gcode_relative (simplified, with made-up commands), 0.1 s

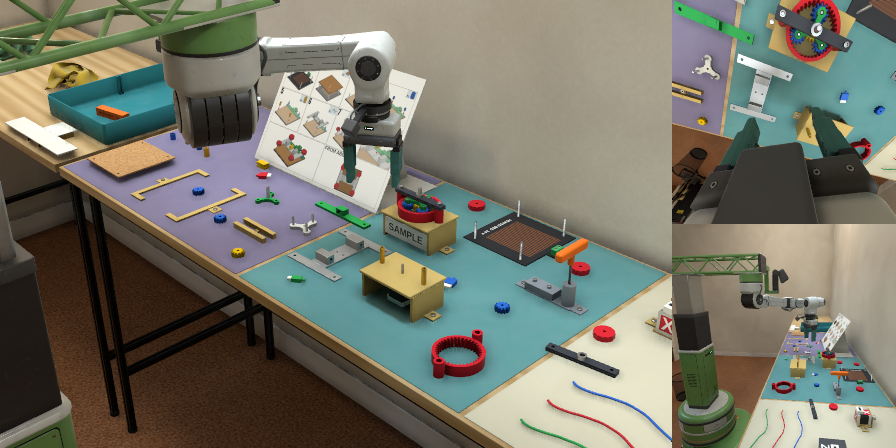R 689 38 178, 0 0 -100, 52 -85 0, 76. Base. Camera -407 -1126 934, 57 67 -47, 75 -66 -3

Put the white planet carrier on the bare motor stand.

G91 G1 X-2.0 Y20.8 Z-10.8 A0.1 B0.1 C3.2 S76.0
